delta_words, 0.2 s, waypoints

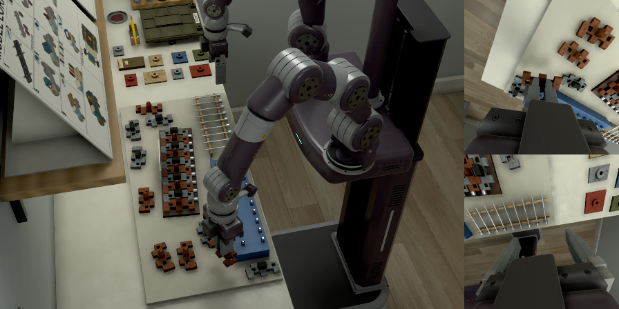R -48 1185 1485, 0 100 0, -22 0 98, 94. L -24 1236 887, 0 100 0, -56 0 83, 13. Base. Camera 1331, 0 72 69, 100 0 0

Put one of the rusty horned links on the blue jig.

R right 0 tipaway 0 L right 26 up 14 away 17 ccw 26 close 13 B500500500
